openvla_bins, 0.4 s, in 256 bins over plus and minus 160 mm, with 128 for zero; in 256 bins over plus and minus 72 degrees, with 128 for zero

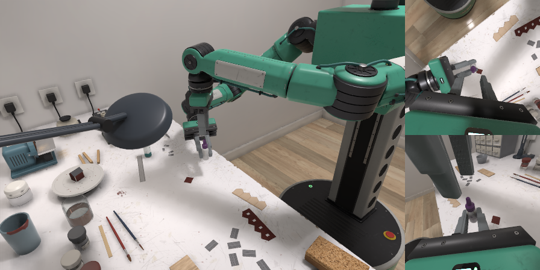R 9 58 840, 20 82 -54, -98 15 -13, 20. L 5 -24 794, 7 86 50, -20 51 -84, 38. Camera 560, -7 -86 -51

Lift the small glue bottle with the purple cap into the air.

128 128 128 128 128 128 20 128 137 133 128 133 132 88
